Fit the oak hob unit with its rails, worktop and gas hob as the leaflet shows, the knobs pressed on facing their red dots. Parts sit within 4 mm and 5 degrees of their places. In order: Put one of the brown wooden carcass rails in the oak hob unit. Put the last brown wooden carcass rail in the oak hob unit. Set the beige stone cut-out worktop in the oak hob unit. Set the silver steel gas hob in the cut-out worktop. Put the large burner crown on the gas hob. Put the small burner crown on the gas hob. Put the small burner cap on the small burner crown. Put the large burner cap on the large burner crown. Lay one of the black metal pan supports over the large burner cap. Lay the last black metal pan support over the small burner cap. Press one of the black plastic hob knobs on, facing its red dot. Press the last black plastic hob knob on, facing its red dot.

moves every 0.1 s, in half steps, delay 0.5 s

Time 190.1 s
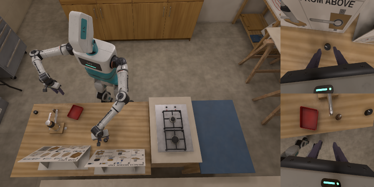C562 R308825429500600501404500527051e268767491 L415852330500600500404500473053e462767386

hold
L500502500
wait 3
L500516502
L498534502
L498546500
L500546500e490520501
L500538500e494514503
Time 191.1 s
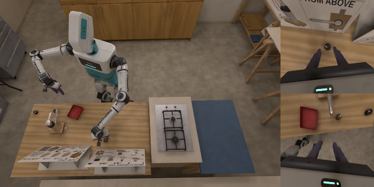C562 R308825429500600501404500527051e268767491 L415852330500600500404500473053e462767386

L500526500e494510501
L500514500
hold
hold
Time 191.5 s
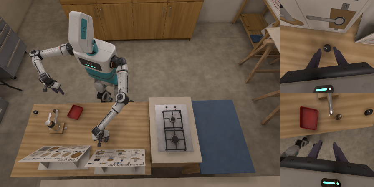C562 R308825429500600501404500527051e268767491 L415860330500600500404500473053e460771386

hold
L500500500500500502460
L500500500500500500460
L500500500500500500460
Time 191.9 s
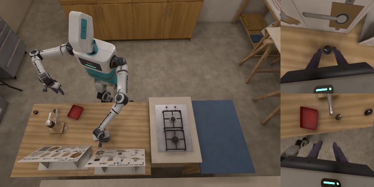C562 R308825429500600501404500527051e268767491 L415865330500600500404500473053e459773386

hold
L500500500500500500460
hold
hold
hold
